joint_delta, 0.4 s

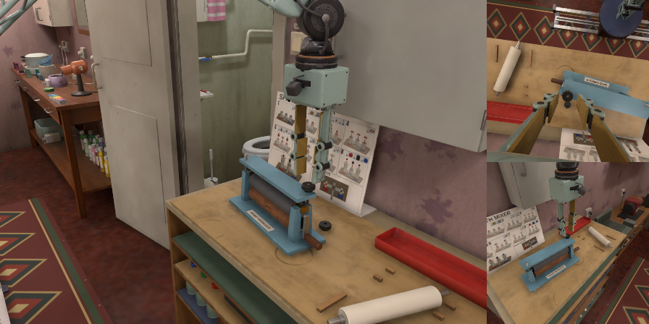R joints 34 47 74 0 59 147, 801 -523 215, 0 0 -100, 3 100 0, 48. Torso joints 164. Base. Camera 151 -1112 591, 56 73 -38, 79 -61 0

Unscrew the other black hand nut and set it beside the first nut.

R500506505499489499500
